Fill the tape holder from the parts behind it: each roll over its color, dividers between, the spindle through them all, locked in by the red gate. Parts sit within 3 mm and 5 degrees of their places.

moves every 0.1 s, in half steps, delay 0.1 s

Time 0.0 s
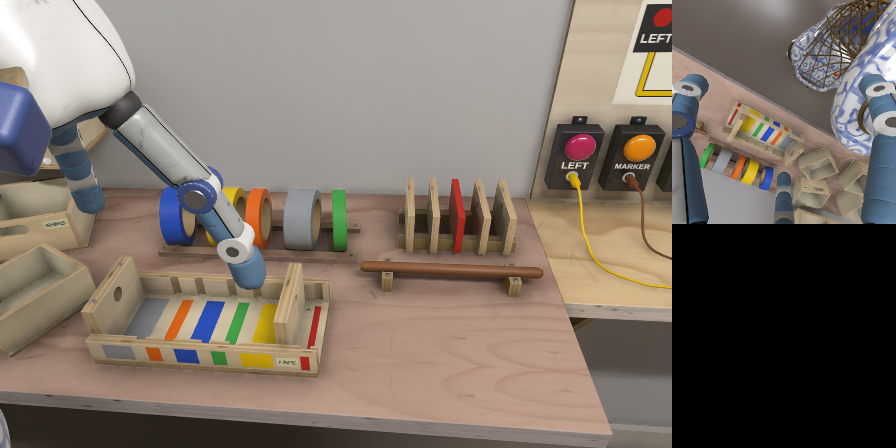C536 R465543300499600500400499506142t500418647i571541647m429541647e402480250

hold
B500498500
B501491499
B502482498
B504474498
B505467497
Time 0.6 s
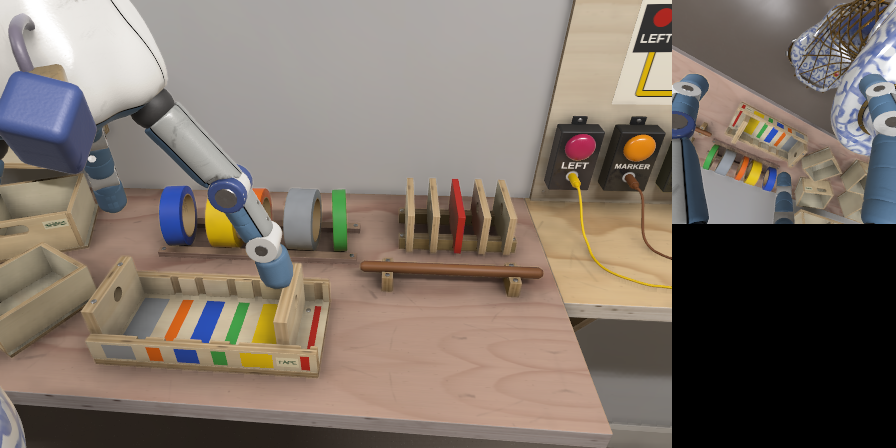C536 R471543300499600500400500507142t500418647i571541647m429541647e406480250

B505461496
B505455495
B506451495
B507448495
B507447495
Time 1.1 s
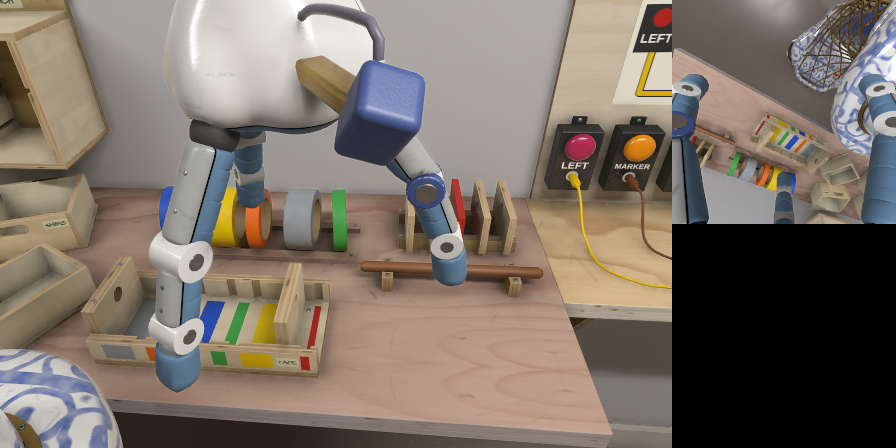C536 R495543300499600500400499508142t500418647i571541647m429541647e428480252

B507447495
B506448495
B506452495
B506456496
B505462497
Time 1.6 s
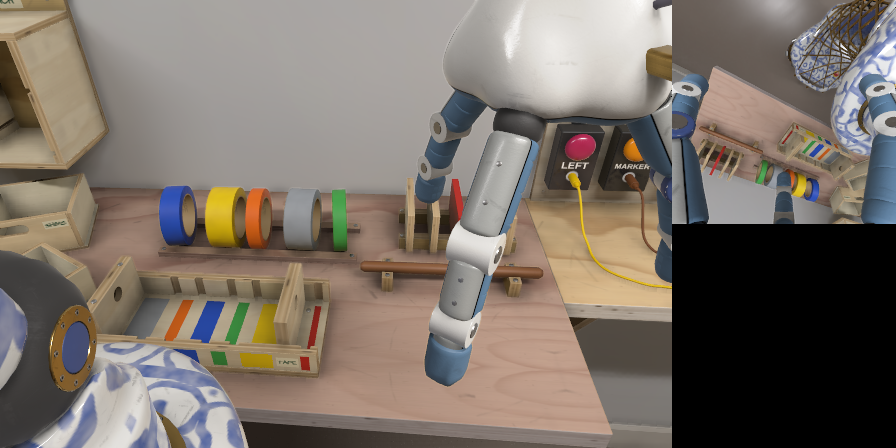C536 R524543300499600500401499510142t500418647i571541647m429541647e456480253

B504469497
B503476497
B502484498
hold
hold
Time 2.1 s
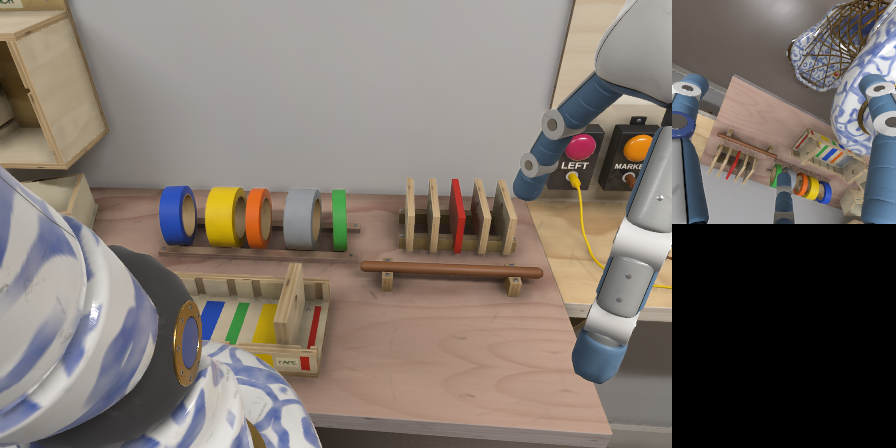C536 R538543300499600500401499511142t500418647i571541647m429541647e472480253

hold
hold
hold
hold
R491508520501500498500
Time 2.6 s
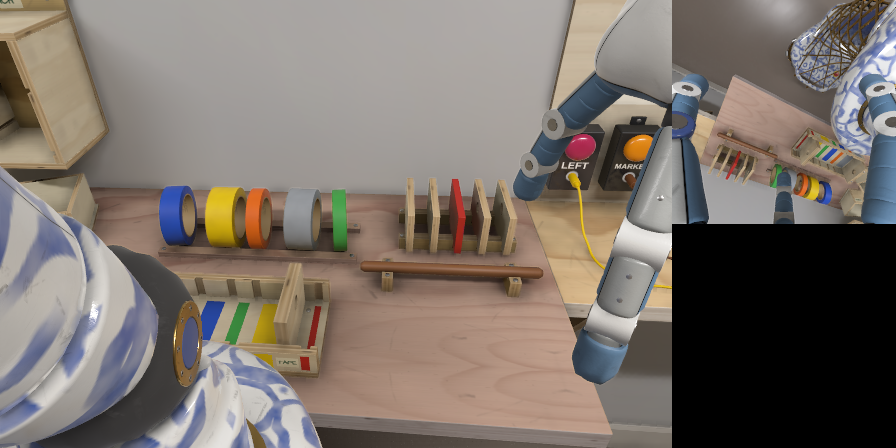C536 R538543300499600500401499511142t500418647i571541647m429541647e472480253

R483518543499500496500
R473526567499500496500
R465532585500500494500
R460536592501500492500
R460538594501500492500
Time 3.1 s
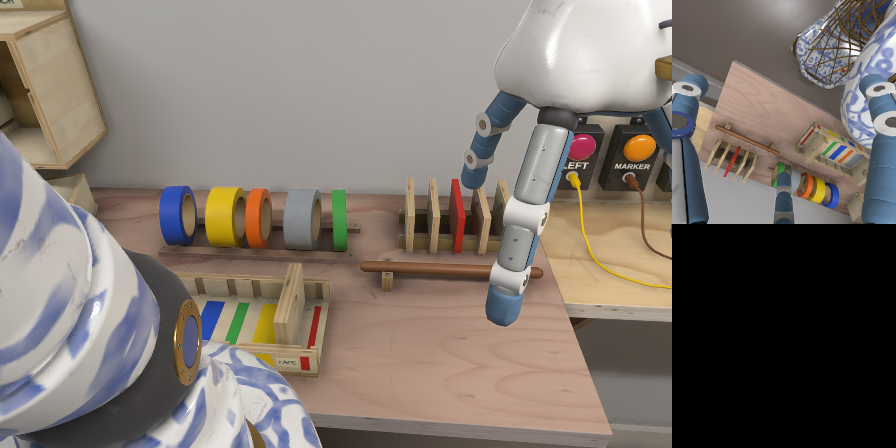C536 R531550316504600498401504511142t500418647i571541647m429541647e472478258

R462538595501500492500
R462538595501500492500
R459538596502500494500
R459536596503500492500
R459536596501500492500
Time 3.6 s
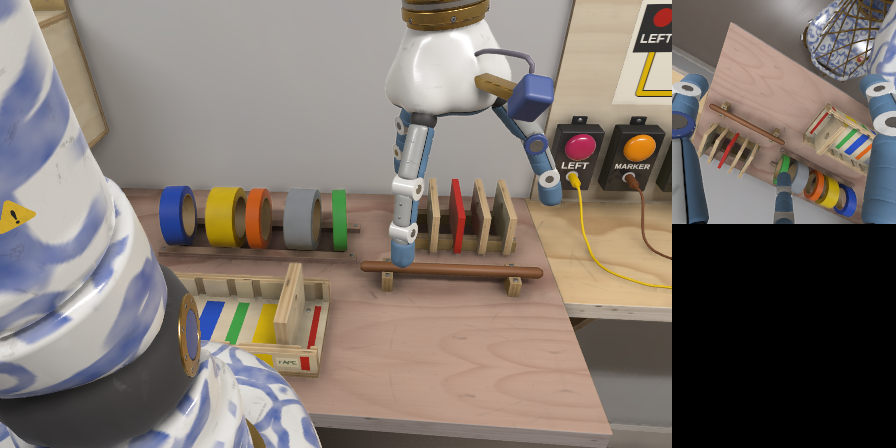C536 R521561341512599497401512512142t500418647i571541647m429541647e473472276

R459538596501500492500
R462538595503498492500
R461538597503498492500
R459538596502500494500
R459538598503500492500
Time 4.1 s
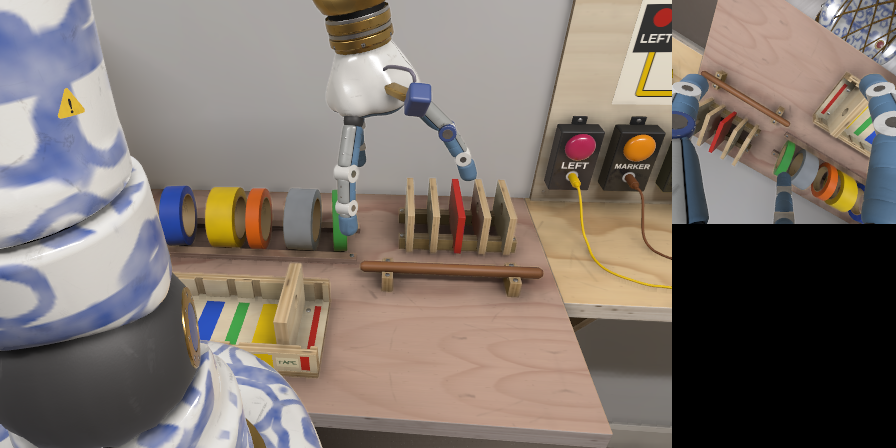C536 R511572367519598496403520511142t500418647i571541647m429541647e469469302

R459536596501500492500
R460536594501500492500
R459538596503500492500
R459540596503500492500
R461542597501498492500e459550585
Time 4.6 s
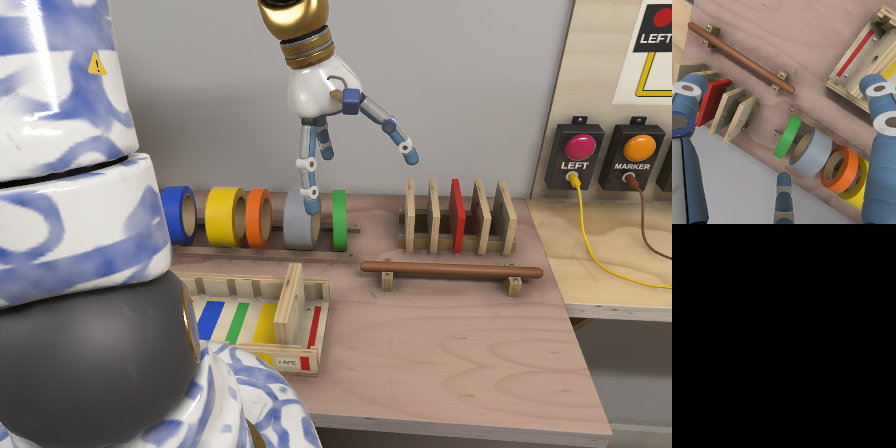C536 R500582393527596495405527512142t500418647i571541647m429541647e460476329

R460544594501498492500
R462548587501500492500
R467552578502500494500
R476546559
R485534539503498499500
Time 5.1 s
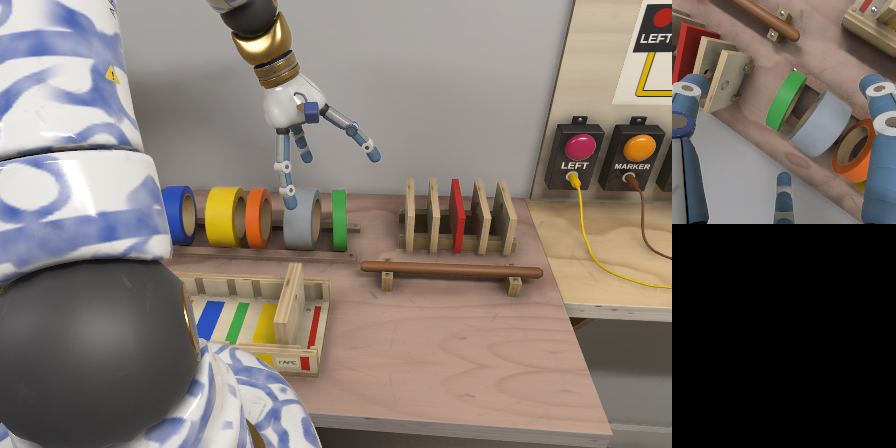C536 R491596415533594494406534511142t500418647i571541647m429541647e451492351

R494516519
hold
hold
hold
hold
Rt500492496i498499499m502499499
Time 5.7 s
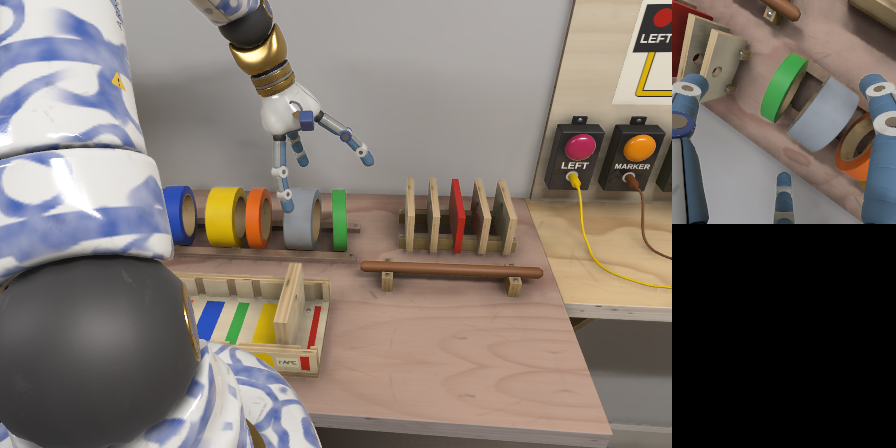C536 R490599419534594495407534511142t500418647i571541647m429541647e450496356

Rt500479487
Rt500476485i497499500m503499500
Rt500479484i496498500m504498500
Rt500488490
Rt500494494
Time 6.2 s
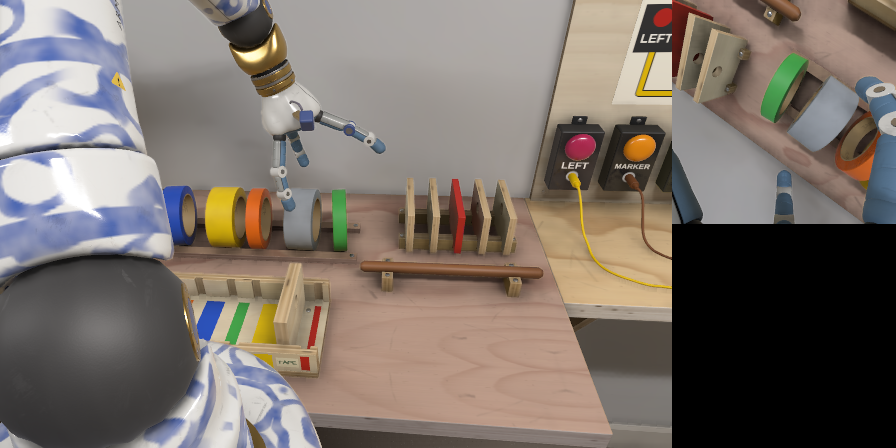C536 R490599419534594495407534511142t500392630i566539646m434539646e450496355

Ri499499500m501499500
hold
hold
R499516497500504500500
R500534494500506500500
R500554494500506500500
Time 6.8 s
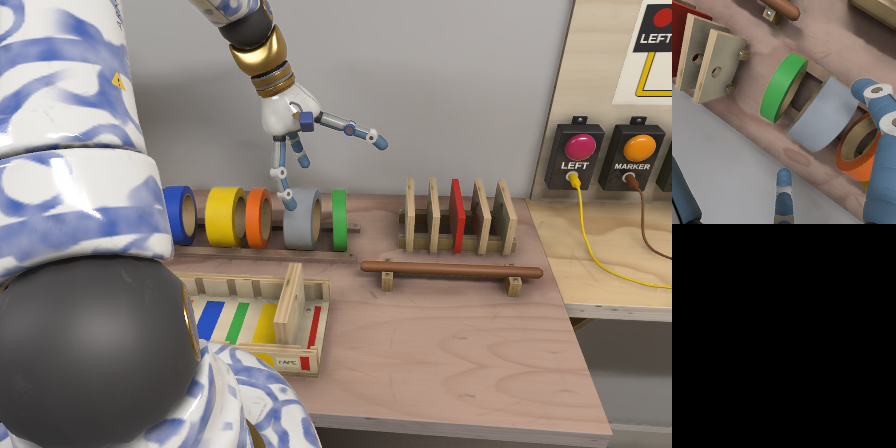C536 R490600419534594495407534512142t500388626i565537647m435537647e449497356

R499564496
R499554497
R501536498
R500516500500500500500
R500504500
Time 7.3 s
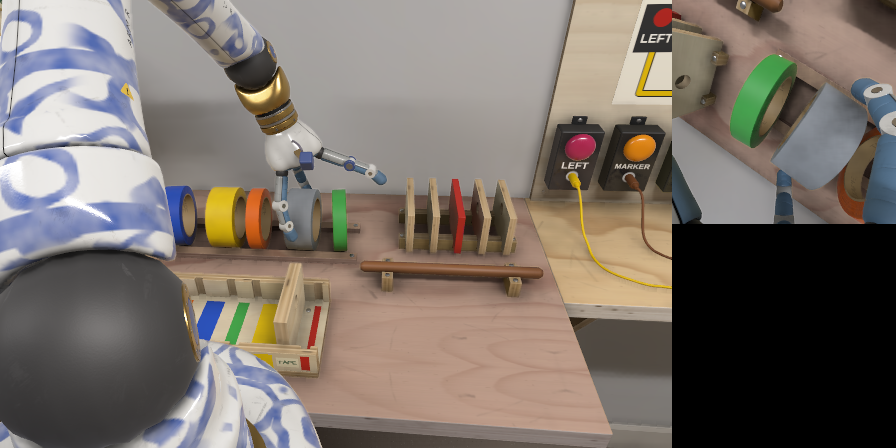C536 R490614418533594494407534515142t500388626i565537647m435537647e449503361

hold
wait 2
Ri493496500m507496500
Ri492496501m508496501
Ri492496500m508496500
Ri493496500m506496500
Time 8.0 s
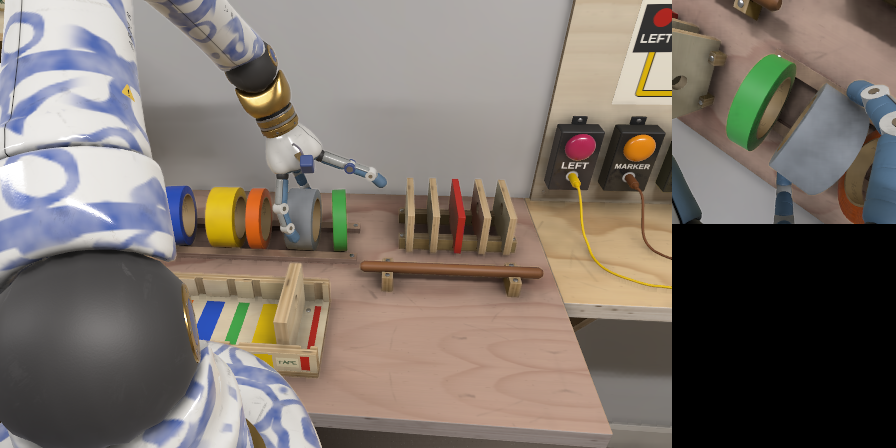C536 R490614418533594494407534515142t500388626i560535647m440535647e449503362

R500500500i492495500m506496500
Ri490495500m508495500
Ri488495500m510495500
Ri486496500m512496500
Ri483497500m515497500
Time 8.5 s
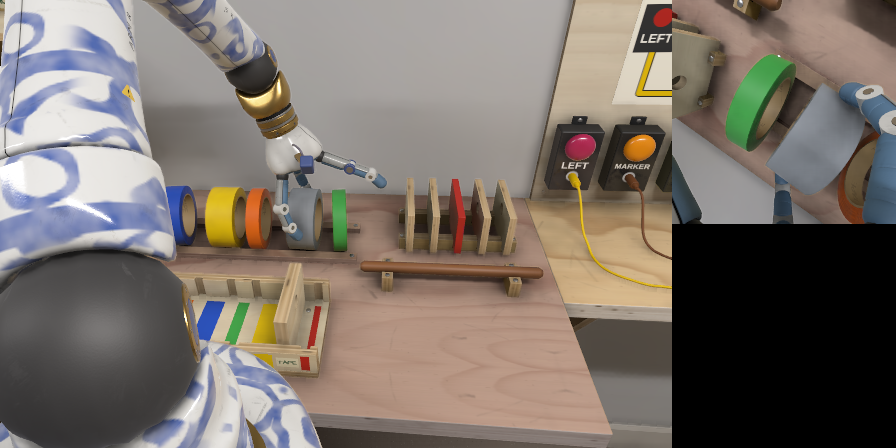C536 R490615418534594494407534515142t500388626i556530646m443530646e449504362

Ri481498500m519499500
Ri479499500m522500500
hold
hold
Ri496501501m506498501
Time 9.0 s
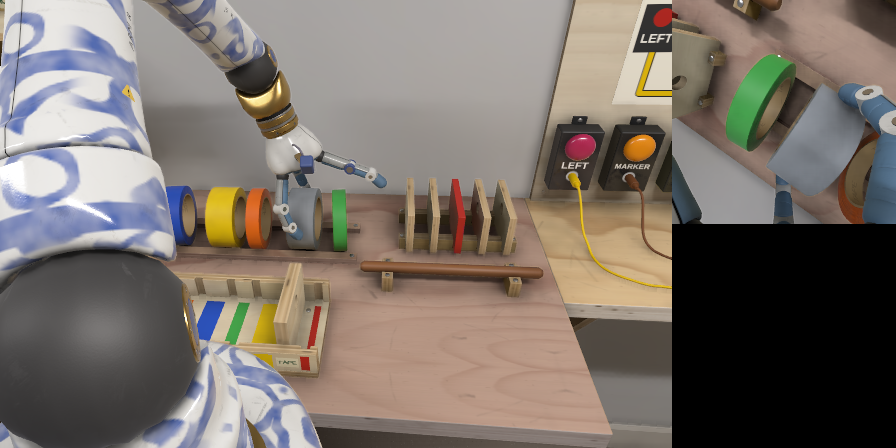C536 R490615418534594494407534515142t500388626i556531646m443532646e449504362

Ri494500501m509496502
R500496500i491500502m512495503
Ri487499501m515493502
Ri483497501m518494501
Ri480496501
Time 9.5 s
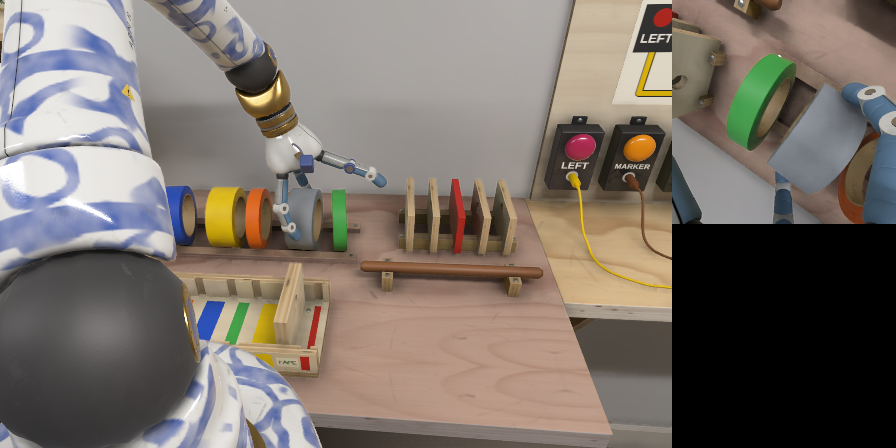C536 R490614418534594494407534515142t500388626i558533647m444530647e449504362

hold
R501488498
R500470500
R498448493e495472477
R496426480i495497500m503503499
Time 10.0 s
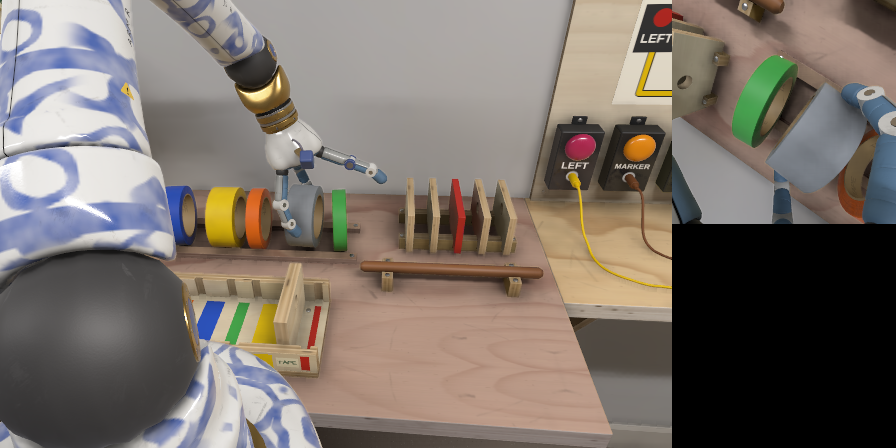C536 R490612418534594494407534515142t500388626i557533647m444529647e449502360

R493422458i492495500m505505498
R489434433500498500500i491495500m507507498
R472450421i489496500m510505498
R450462422i487497500m514500500
R432474433497498501500i484499500m517494501
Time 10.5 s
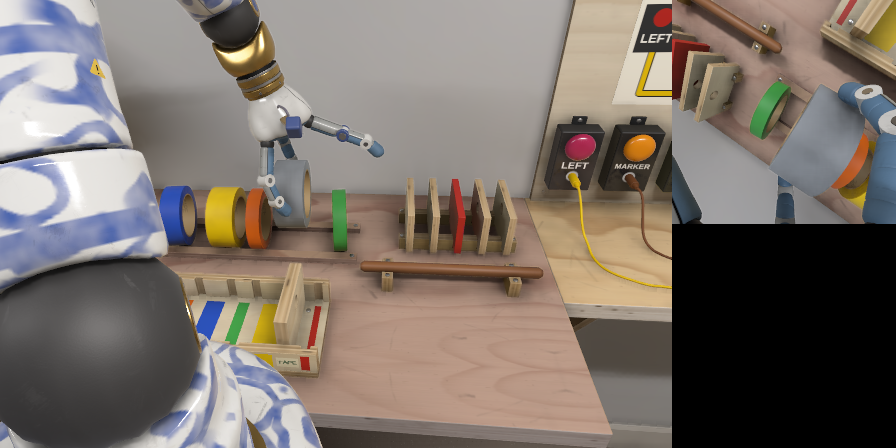C536 R486594404534594495407534514142t500388626i556530646m443537645e447486344

R418484443
R408490452
R405494455497500501500e475488460
R403494457499498502500e474492464
R405494457
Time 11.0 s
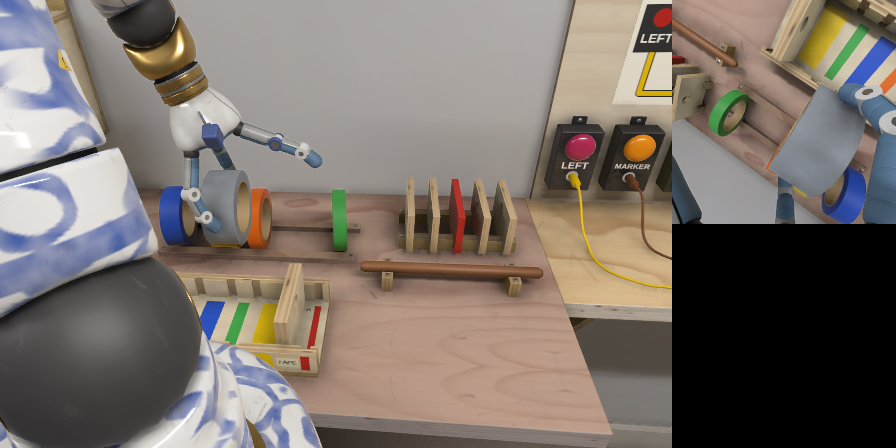C536 R464590389534594495407534512142t500388626i556530646m443535645e442479329

R407498458499498502500
R409504457
R424522455
R450550456
R472558463i497501501m505494503
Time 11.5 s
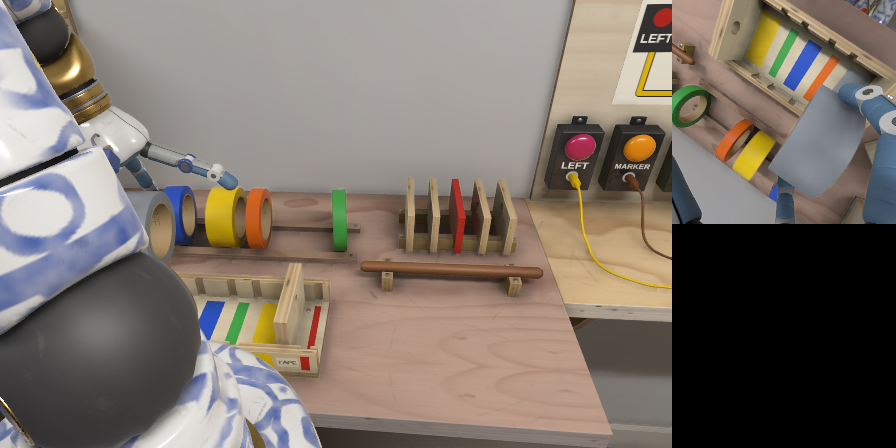C536 R439591377534594496407534511142t500388626i556530646m443535645e436478322

R490548473i495501501m508490504
R497530484i492501502m508489504
R500512494i488500501m512489502
Ri485497501m516493501
R500498500499500502500i483495501m516501500
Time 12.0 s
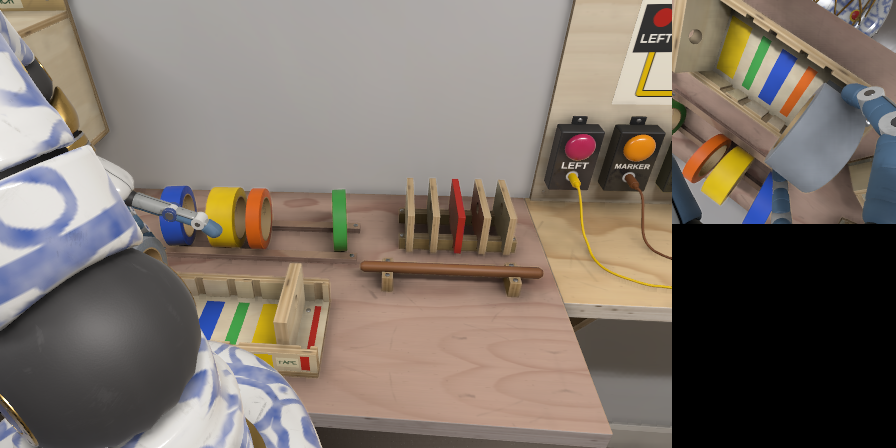C536 R436602371534594495407534511142t500388626i557533647m443526648e431481323

hold
R497504501500498500500
R494516500500496500500
R492526499499494497500
R492532499499494497500
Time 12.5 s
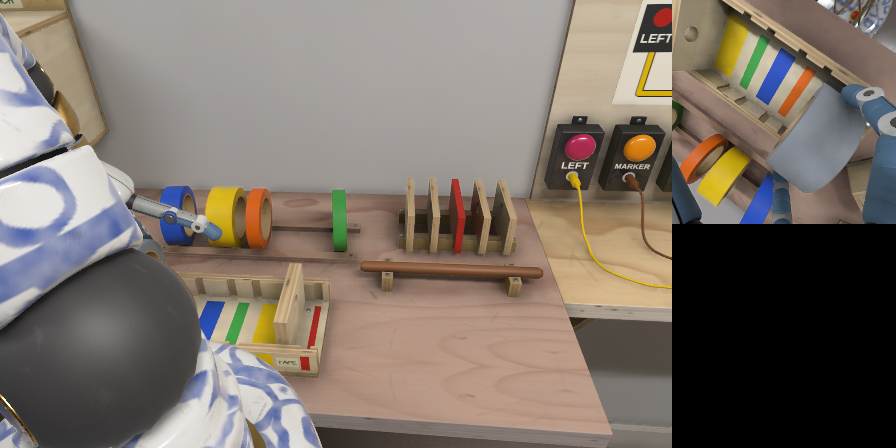C536 R435604371534594496406534509142t500388626i556533647m443528647e430482324

R494530500501496498500
R496522501
R498512499e487510502
hold
hold
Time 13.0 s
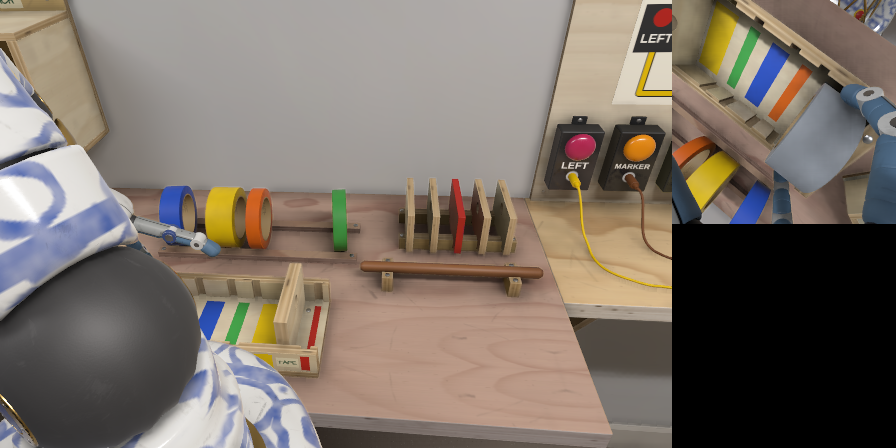C536 R434611371536593496407536507142t500388626i556533647m443529647e424486327

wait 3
R500500500
hold
hold
Ri506504500m494504500
hold
Ri507504500m493504500
R500502500i507504499m493504499
Ri504502499m496504499
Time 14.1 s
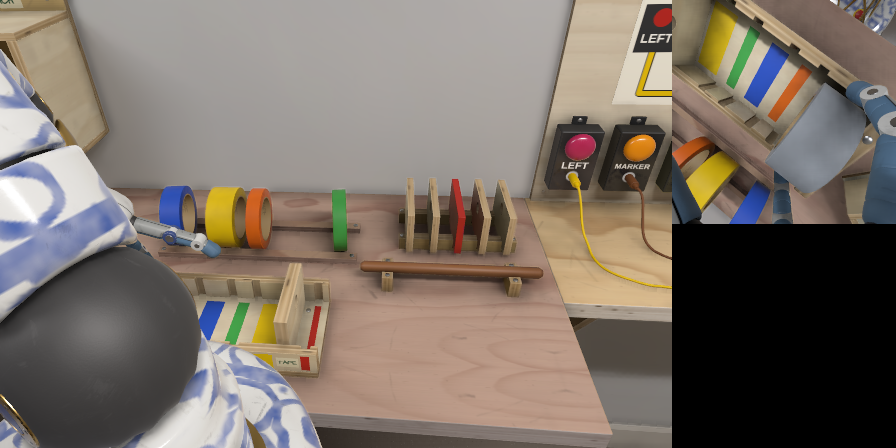C536 R434611371536593496407536507142t500388626i562536647m438532648e424486327

Ri502501500m499504499
hold
Ri499499500
hold
hold
R502480501
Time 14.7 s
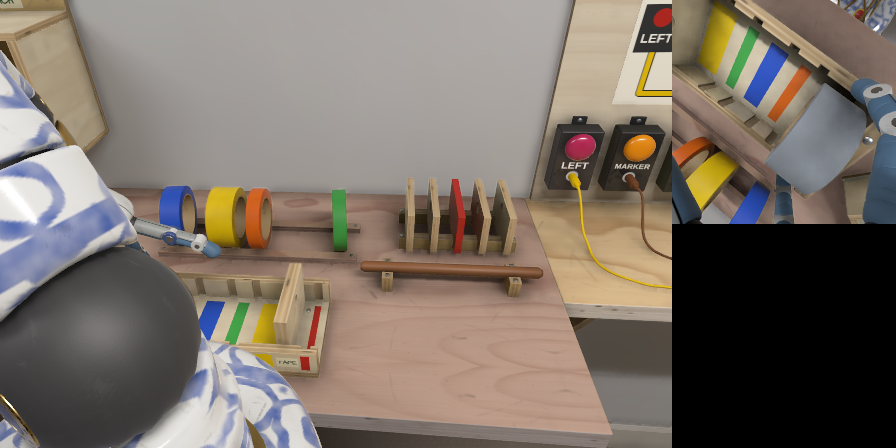C536 R434611371536593496407536507142t500388626i564537647m435537647e424486327

R503456503
R511434512
R521426526
R537440548
R552460566
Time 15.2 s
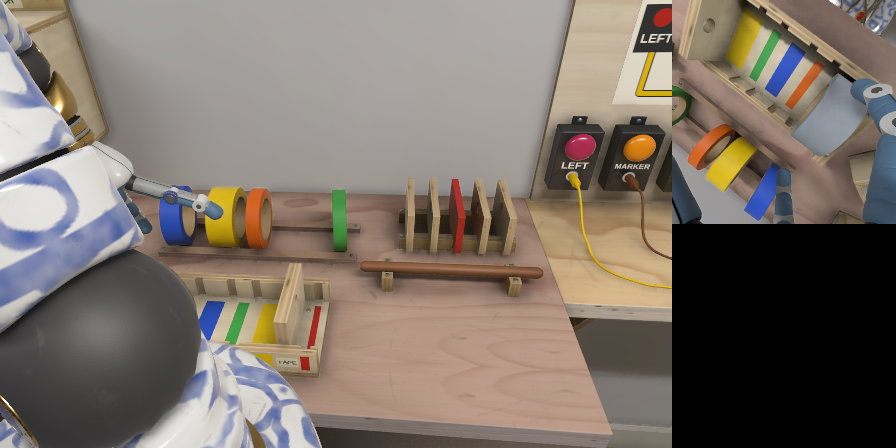C536 R437597375535594497407535506142t500388626i564537646m435537647e432480323

R559480577500502500500
R562494580
R562500580
R560502579e504528552
R560504579e505532554
